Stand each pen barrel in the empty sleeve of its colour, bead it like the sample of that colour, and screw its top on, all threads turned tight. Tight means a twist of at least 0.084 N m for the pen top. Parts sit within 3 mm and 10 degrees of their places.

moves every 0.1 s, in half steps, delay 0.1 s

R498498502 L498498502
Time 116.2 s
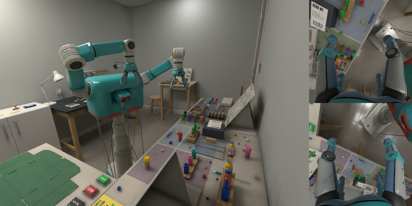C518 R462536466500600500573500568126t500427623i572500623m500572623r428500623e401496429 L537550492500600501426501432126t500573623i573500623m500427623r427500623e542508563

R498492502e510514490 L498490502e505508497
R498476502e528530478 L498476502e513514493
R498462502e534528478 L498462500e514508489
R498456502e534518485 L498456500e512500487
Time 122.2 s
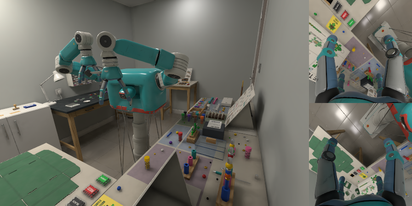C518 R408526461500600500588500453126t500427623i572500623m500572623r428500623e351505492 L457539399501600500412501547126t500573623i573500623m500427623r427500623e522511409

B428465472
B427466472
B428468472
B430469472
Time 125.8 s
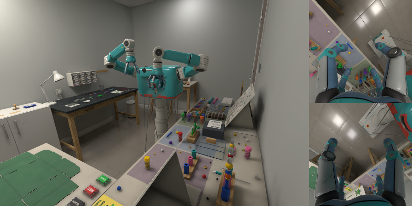C518 R451526548500600500585500448126t500427623i572500623m500572623r428500623e398505585 L500549482490599496410493542082t500551624i544500624m500456624r456500624e574513494

L517536492495486513500t500491500i488500500m500512500r512500500
L517538492495484513500t500492500i488500500m500512500r512500500e542526503
L517540492493484514500t500489500i487500500m500513500r513500500e544528505
L517542492493484514500t500488500i494500500m500506500r506500500
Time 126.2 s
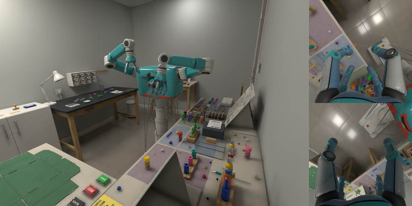C518 R451526548500600500585500448126t500427623i572500623m500572623r428500623e398505585 L503558479481598490406485532058t500541624i531500624m500469624r469500624e583517494

L517544492491484516500t500487499i494500499m500506499r506500499
L519546492491484516500t500487499i496500499m500504499r504500499
L521546492491482514500t500493498i487500496m500513496r513500496
L518546490491482514500t500499500i498500500m500502500r502500500
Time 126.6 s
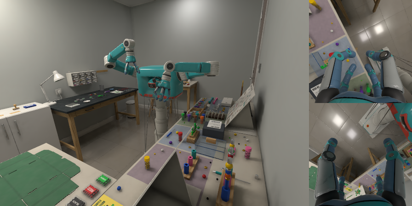C518 R451526548500600500585500448126t500427623i572500623m500572623r428500623e398505585 L507568477471594481405476521034t500525623i523500623m500477623r477500623e593522496

L519546492489482515500t500496499i495500498m500505498r505500498
L519548492489482515500t500485494i483500491m500517491r517500491
L521552492487482515500t500499501i501500501m500498501r499500501
L520552490486480513500t500503502i507500503m500493503r493500503
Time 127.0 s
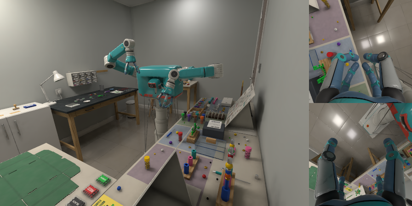C518 R451526548500600500585500448126t500427623i572500623m500572623r428500623e398505585 L511579475465588468406467511012t500515620i511500618m500489618r489500618e600526500

L520552490486480513500
L520554490484480514500i506500502m500494502r494500502
L521554492484480514500
L519556492484480512500
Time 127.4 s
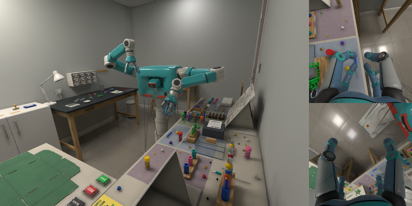C518 R451526548500600500585500448126t500427623i572500623m500572623r428500623e398505585 L515592472462580453409458501029t500521623i521500623m500479623r479500623e605533502

L516556490484480512500
L515554493488484509500e500542502
L513548493491490506500e500532502
L507540496
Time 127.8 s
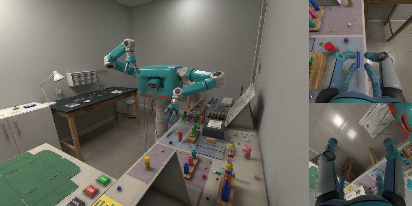C518 R451526548500600500585500448126t500427623i572500623m500572623r428500623e398505585 L519604470463572441413451494029t500521623i521500623m500478623r479500623e607542503

L506528499
L502512502
L500502502
hold
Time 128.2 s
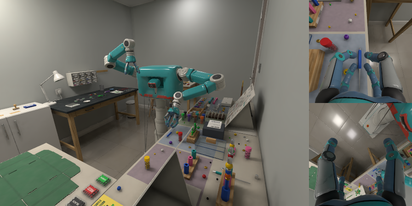C518 R451526548499600500585500448126t500427623i572500623m500572623r428500623e398505585 L519610469463571440414450494029t500521623i521500623m500478623r479500623e607546503

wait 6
L502494502
hold
hold
hold
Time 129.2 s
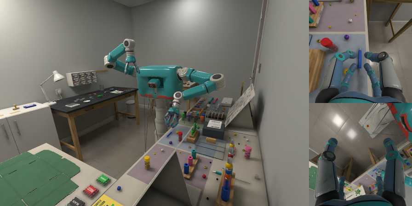C518 R451526548499600500585500448126t500427623i572500623m500572623r428500623e398505585 L520609469463571440414450494029t500521623i521500623m500478623r479500623e607546503

L500520502
L502540502
L504544499
L502536500498502500500e502544512
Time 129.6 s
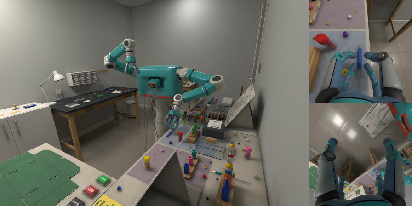C518 R451526548499600500585500448126t500427623i572500623m500572623r428500623e398505585 L520614469463571440414450494029t500521623i521500623m500478623r479500623e607549503

L500526502e508556521
L503518503500500500500e509554523
Le507532515
hold
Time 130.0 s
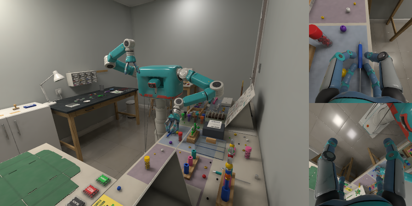C518 R451526548499600500585500448126t500427623i572500623m500572623r428500623e398505585 L520621469463571440414450494029t500521623i521500623m500479623r479500623e608560507

L500498500
hold
Lt500496500i496500500m500503500r503500500
Lm500504500r504500500
Lt500496500i495500500r504500500
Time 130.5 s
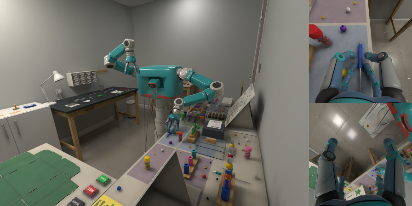C518 R451526548499600500585500448126t500427623i572500623m500572623r428500623e398505585 L520621469463571440414450494026t500519623i520500623m500480623r480500623e608561508

Lt500496500i495500500m500504500r504500500
Lt500496500i495500500m500504500r504500500
Lt500496500i495500500m500504500r505500500
Lt500496500i495500500m500504500r505500500
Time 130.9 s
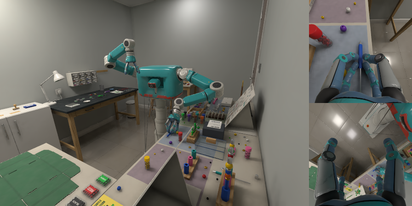C518 R451526548499600500585500448126t500427623i572500623m500572623r428500623e398505585 L520621469463571440414450494016t500514623i514500623m500485623r485500623e608561508

Lt500496500i495500500m500504500r505500500
Lt500496500i495500500m500505500r505500500
Lt500496500i495500500m500505500r506500500
Lt500496500i494500499r501500499
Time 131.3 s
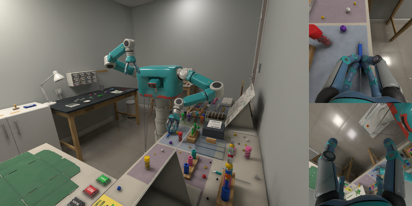C518 R451526548499600500585500448126t500427623i572500623m500572623r428500623e398505585 L520621469463571440414450494009t500510623i509500624m500487624r488500624e608561508

Lt500495500i494500500m500501499
Lt500495500
Lt500498498i495500497m500507497r508500497
Lt500497497i493500495m500509497r509500497
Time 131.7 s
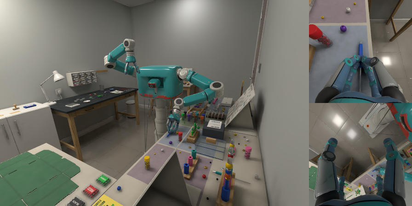C518 R451526548499600500585500448126t500427623i572500623m500572623r428500623e398505585 L520621469463571440414450494006t500507625i507500625m500487624r487500624e608561508

hold
Lm500509496r509500496
hold
L500492502t500497498i495500497
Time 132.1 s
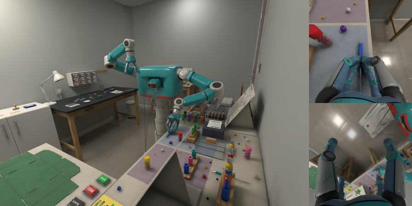C518 R451526548499600500585500448126t500427623i572500623m500572623r428500623e398505585 L520621469463571440414450494006t500507623i506500623m500488625r488500625e608561508

L500484502
L500476500t500498498
L500470500i496500497
L500464502
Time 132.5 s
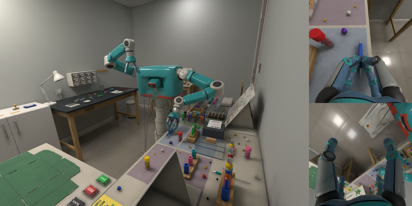C518 R451526548499600500585500448126t500427623i572500623m500572623r428500623e398505585 L520618469463571440414450494006t500508623i506500623m500488625r488500625e609559507

L500456502
L502464502
L502484502
hold
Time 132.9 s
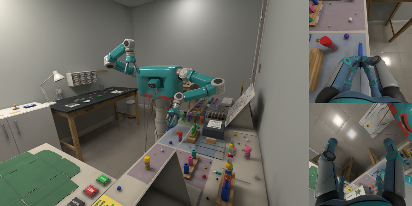C518 R451526548499600500585500448126t500427623i572500623m500572623r428500623e398505585 L520610469463571440414450494006t500508622i506500623m500488625r488500625e610555507

Lt500498499i496500498
hold
B503500500
B512500500
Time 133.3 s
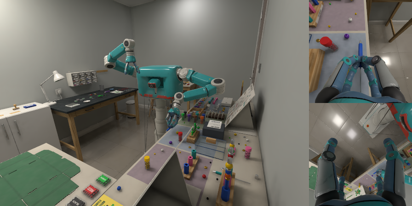C518 R451526548499600500585500448126t500427623i572500623m500572623r428500623e398505585 L520610469463571440414450494006t500508622i506500623m500488625r488500625e610554507

B524500500
B535500500
Lt500499499 B544500500
Li497500498 B552500500
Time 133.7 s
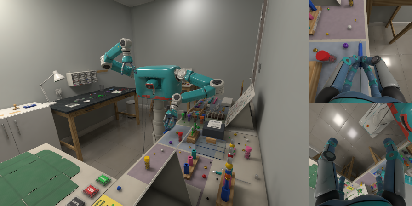C518 R445526538499600500585500448126t500427623i572500623m500572623r428500623e393505577 L513611459463571440414450494006t500508622i506500623m500488625r488500625e604555498

B559500500
B563500500
B563500500
B562500500
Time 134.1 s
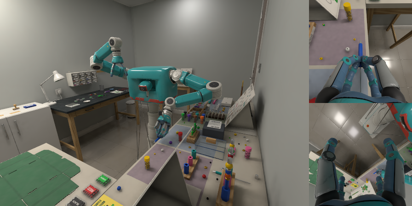C518 R430526515500600500585500448126t500427623i572500623m500572623r428500623e379505555 L499611436463571440414450494007t500508622i506500622m500488625r488500625e591555477

B558500500
B552500500
B544500500
B533500500
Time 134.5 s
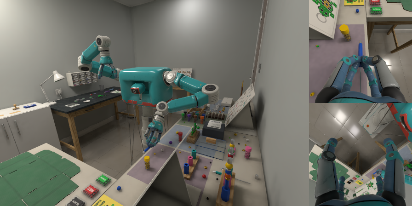C518 R418526494500600500585500448126t500427623i572500623m500572623r428500623e366505534 L486611415463571440414450494006t500508622i506500622m500488625r488500625e577555455

B522500500
hold
hold
hold
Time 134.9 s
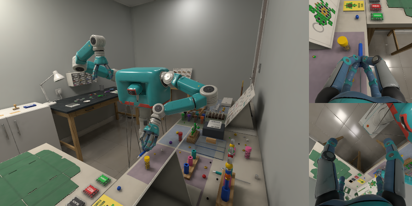C518 R414526488500600500585500448126t500427623i572500623m500572623r428500623e361505525 L482611409463571440414450494006t500508622i506500622m500488625r488500625e572554446

hold
hold
hold
hold
